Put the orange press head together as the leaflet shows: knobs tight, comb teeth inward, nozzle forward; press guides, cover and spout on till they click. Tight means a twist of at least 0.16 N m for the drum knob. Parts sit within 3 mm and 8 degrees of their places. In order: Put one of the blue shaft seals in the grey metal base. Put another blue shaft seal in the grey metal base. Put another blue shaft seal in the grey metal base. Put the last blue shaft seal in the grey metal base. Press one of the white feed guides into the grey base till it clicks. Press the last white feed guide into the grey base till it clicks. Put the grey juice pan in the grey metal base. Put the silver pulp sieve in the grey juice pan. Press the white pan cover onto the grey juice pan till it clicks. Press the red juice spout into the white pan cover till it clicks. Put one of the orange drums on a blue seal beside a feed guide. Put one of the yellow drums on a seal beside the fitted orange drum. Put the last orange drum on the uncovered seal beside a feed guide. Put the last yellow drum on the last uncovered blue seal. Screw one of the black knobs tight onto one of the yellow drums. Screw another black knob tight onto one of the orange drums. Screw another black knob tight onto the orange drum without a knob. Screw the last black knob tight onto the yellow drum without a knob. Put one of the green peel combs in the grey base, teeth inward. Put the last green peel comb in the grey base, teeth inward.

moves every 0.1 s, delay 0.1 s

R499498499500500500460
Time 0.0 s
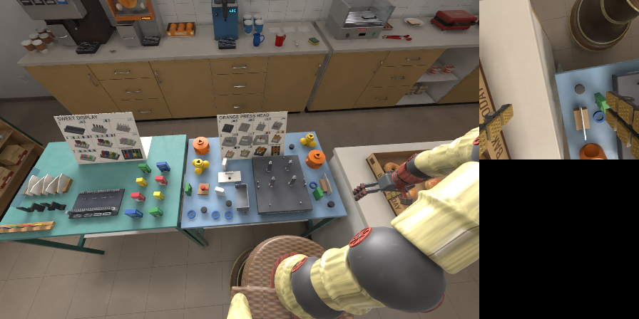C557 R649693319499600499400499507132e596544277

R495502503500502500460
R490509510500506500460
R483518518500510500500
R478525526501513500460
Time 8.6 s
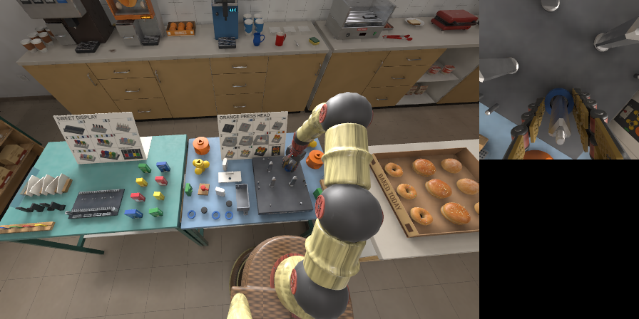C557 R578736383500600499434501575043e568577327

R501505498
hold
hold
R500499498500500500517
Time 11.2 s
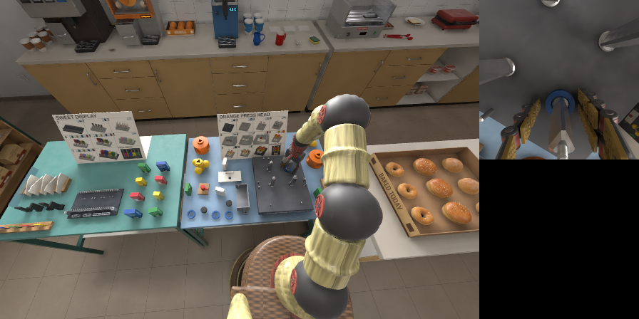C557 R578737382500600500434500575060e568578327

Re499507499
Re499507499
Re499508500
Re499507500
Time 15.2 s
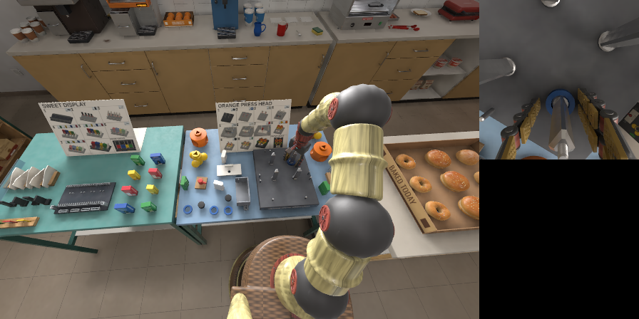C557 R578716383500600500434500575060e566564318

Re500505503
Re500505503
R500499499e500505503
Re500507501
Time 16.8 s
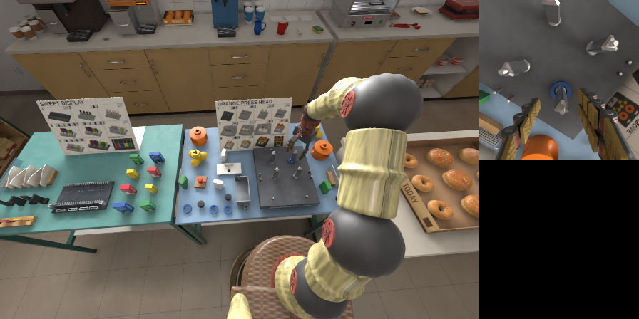C557 R577691381500600500435500576061e563551306

R471488465500505500500
R464502461499506501500
R462506464499506501500
R461510467499506500500
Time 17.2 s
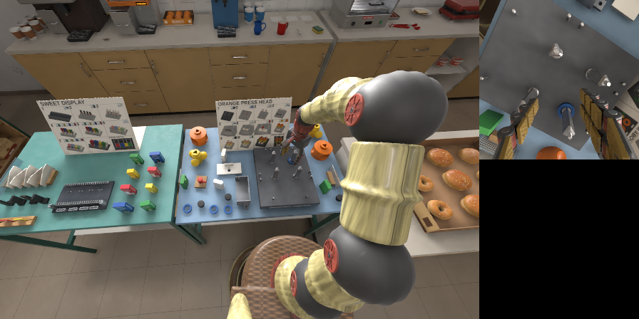C557 R564687368500600500441500581066e558543295

R460511468500506500500
R458512469500506501500
R457511470500506501500
R457511473499506501500
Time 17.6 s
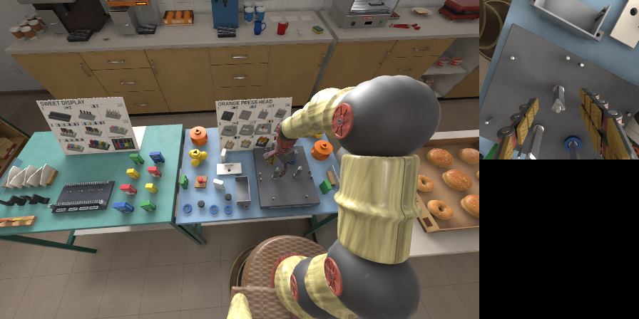C557 R546692355501600500448500586066e550541289

R456511475499506502500
R455512476500506502500
R455512476500506501500
R454512477500506501500
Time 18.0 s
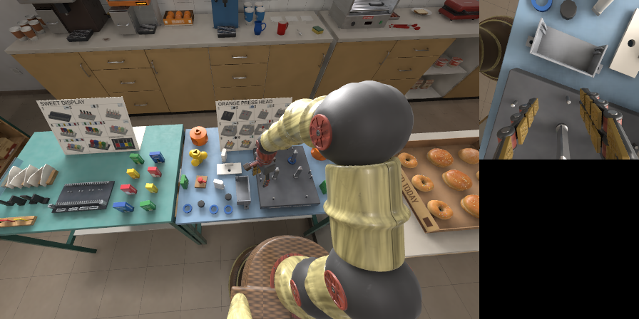C557 R527697345501600500456501590066e542541287

R453511478500506502500
R454512477500506502500
R454512477500506501500
R454512478500506501500
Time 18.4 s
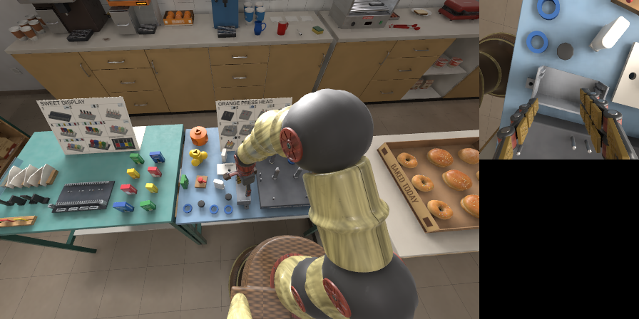C557 R508703336501600500465500594066e532543286

R453512479499506502500
R454514478499506502500
R456516478500506502500
R458519477500506501500
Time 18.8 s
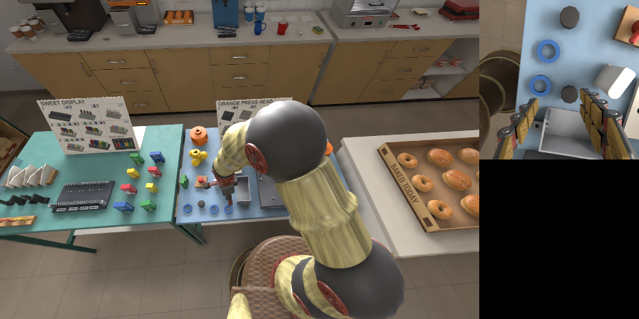C557 R488709327501600500473500596066e520547286

R459518477500505501500
R467515481500504502500
R477510487500503502500
R489504493
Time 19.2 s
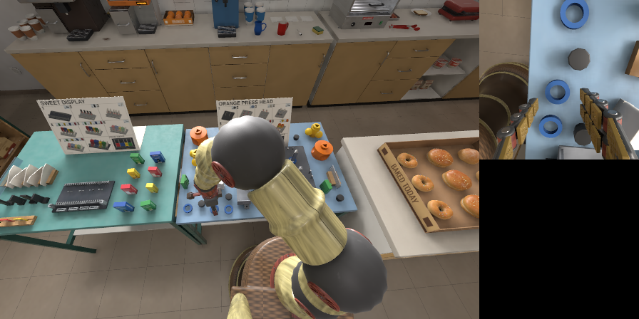C557 R474717319501600500480500598066e508553285

R496500498
hold
hold
R504507500
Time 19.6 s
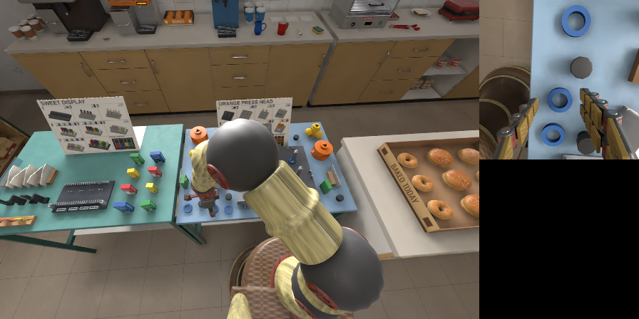C557 R471718318500600500481500598066e506554285

R506515501
R506517501
R503513501500500501500
R502507500
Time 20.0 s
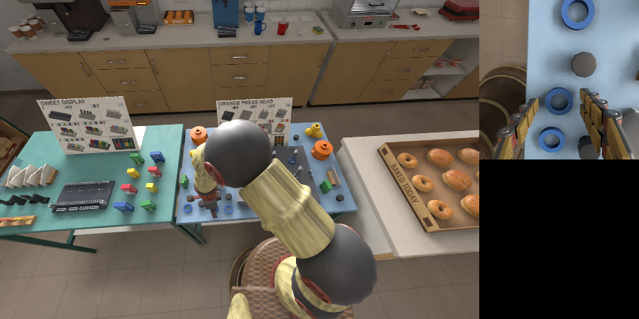C557 R473724319500600500481500598066e504558288

hold
R501498499500500500500
R501498499500500500470
hold
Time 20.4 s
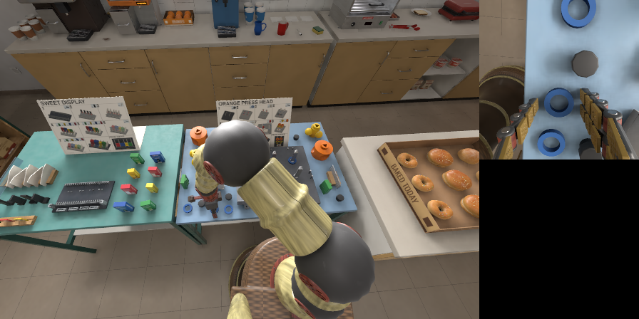C557 R473725319500600500481500598066e503559289

hold
hold
hold
hold
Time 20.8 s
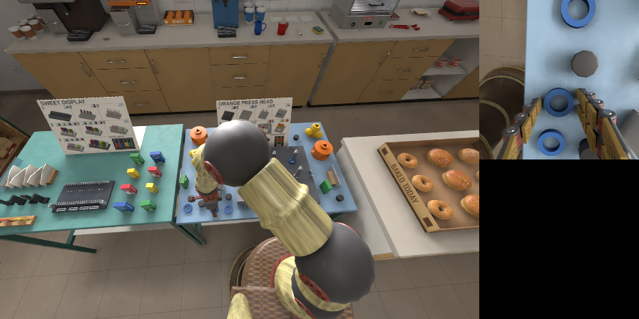C557 R473725319500600500481500598053e504559289

hold
hold
hold
hold
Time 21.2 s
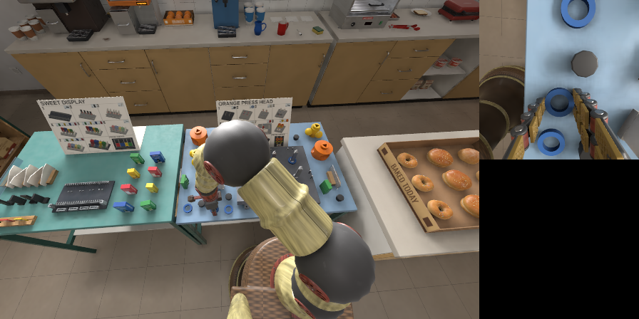C557 R473725319500600500481500598043e503559289

R501500499500500500490
hold
hold
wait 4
R503488500
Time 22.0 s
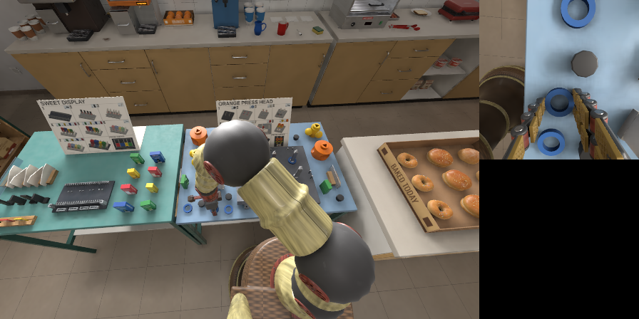C557 R473725319500600500481500598043e503559289

R507475501
R520466507
R535466511
R544469515
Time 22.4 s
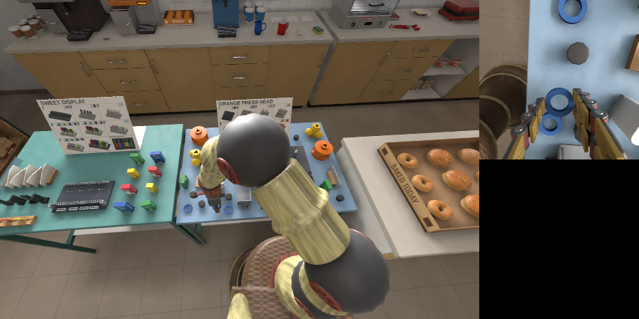C557 R479715321499600500481500598043e510553286

R547473517
R548476518
R548476518
R549476517
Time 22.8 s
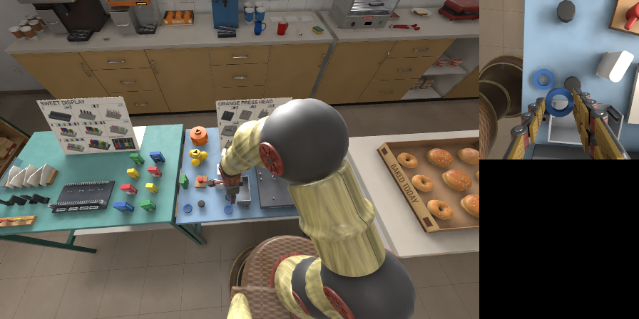C557 R498704328498600499481500598043e525545284

R549476517
R549477517
R549476518
R549477518
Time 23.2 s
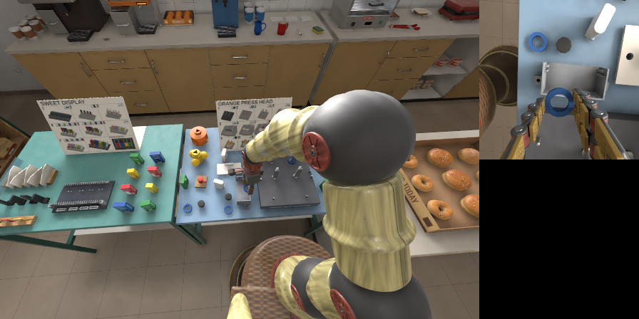C557 R517694336498600499481500598043e537539280

R549476518
R549477518
R550478518
R551484519
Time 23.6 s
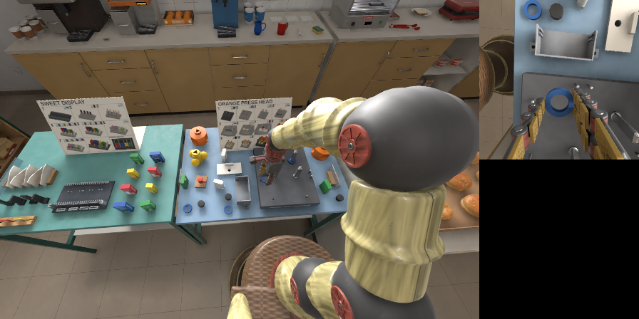C557 R538685343498600499481500598043e546536277

R552491519
R553496519
R554498520
R554499520501500498500
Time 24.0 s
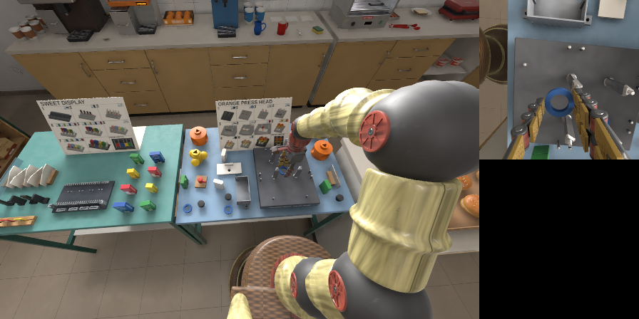C557 R559682351498600499481501598043e554536279

R551501518
R539505513
R526509509
R513507504
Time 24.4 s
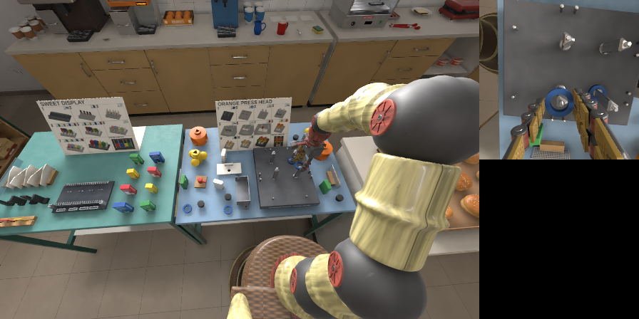C557 R577684358499600499481500598043e561539285

hold
R500499499
hold
hold
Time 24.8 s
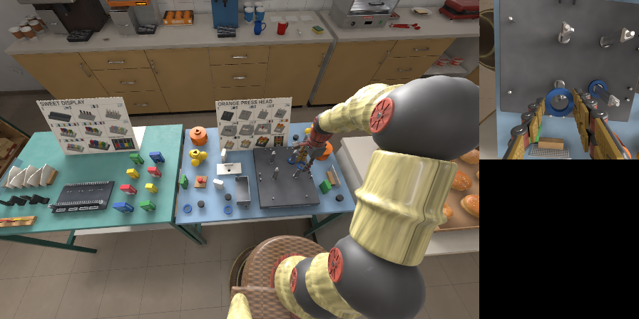C557 R579685359500600500481500598043e563540288

hold
hold
R501499500
hold
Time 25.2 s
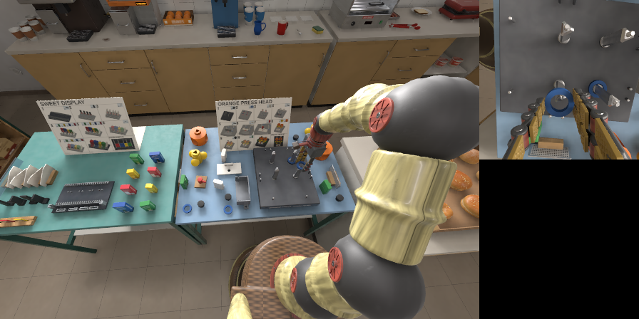C557 R579685359500600500481500598043e563540288

R500499499
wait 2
R500509499
R500521498499500500500
R500530498
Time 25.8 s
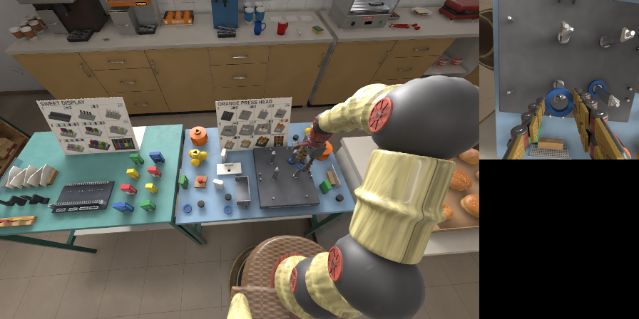C557 R579687359500600500481500598043e563541289

R501532500
R501534499
R500533498
R500529498
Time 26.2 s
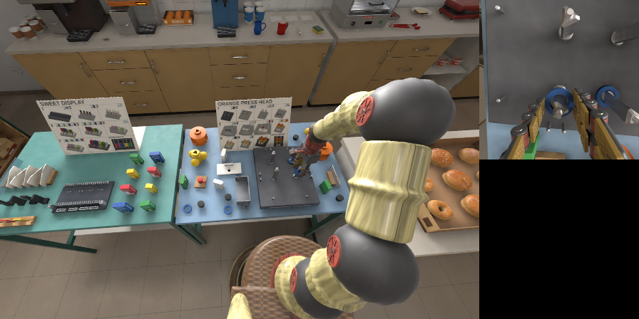C557 R579701359499600498481502598043e565548298

R500524498
R500517499
R500511499
R500505499
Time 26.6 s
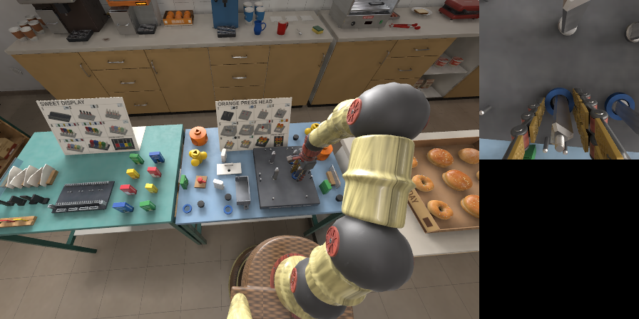C557 R579712358500600498481501598043e567554304

hold
hold
R500499499500500500517
hold
R500498498
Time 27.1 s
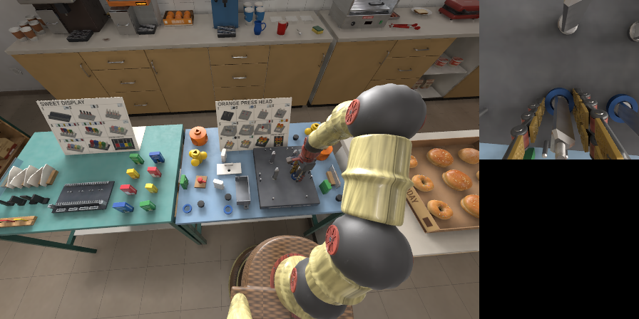C557 R579714359499600499481501598043e567555305

hold
hold
hold
hold
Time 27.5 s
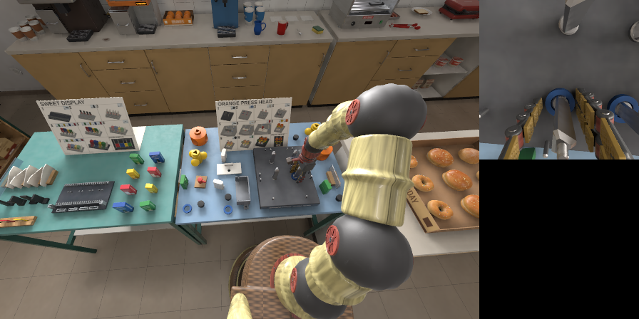C557 R579714358500600499481501598058e567555305

hold
R500487500
R500474499
R500460499
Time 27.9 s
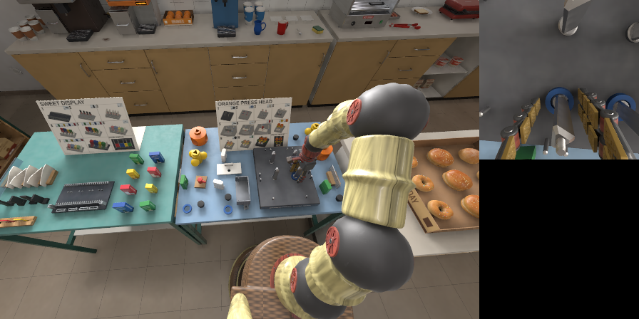C557 R579710358500600499481501598060e566554303

R499453497500500500506
R496448497500498500500
R488451493499496500500
R474464488499492500500
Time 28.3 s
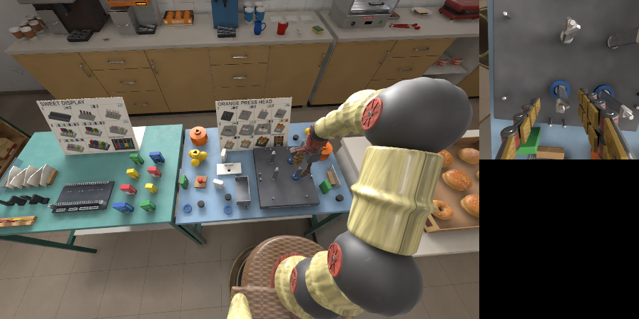C557 R578691358500600500479500598060e563543292

R461479481499487500500
R453490478499484500500
R451494477500484501500
R452499477500484501500
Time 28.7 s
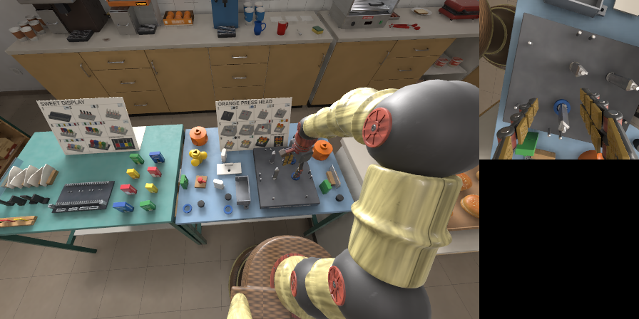C557 R562683351501600500461501592066e556537281

R453504477499484501500
R454511477499484501500
R455515478500484501500
R455518477500485501500
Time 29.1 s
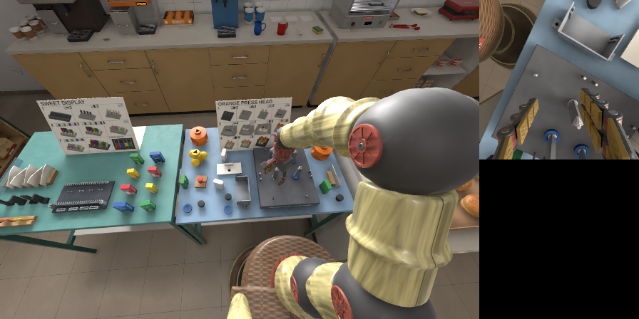C557 R542686342501600500441501581066e549535276

R456520478500485502500
R456521477499485502500
R456521478499485501500
R456520478500485501500
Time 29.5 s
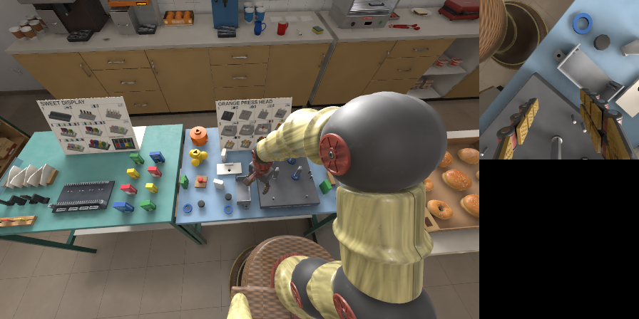C557 R523694333501600500425501566066e541537277

R456520478500485502500
R457521478500485502500
R457523479500486502500
R460526480500487502500
